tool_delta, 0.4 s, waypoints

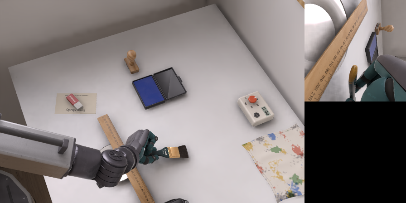R 45 1066 502, 70 71 5, -17 10 98, 0, tips 15 37 121, 16 63 122, 7 32 74, -8 28 68, -17 30 58. Camera 1103, 3 84 54, 100 -4 0

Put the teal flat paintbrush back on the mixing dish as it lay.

R494498461519506519500t502513495i502488497m500501497r500500496l500501499
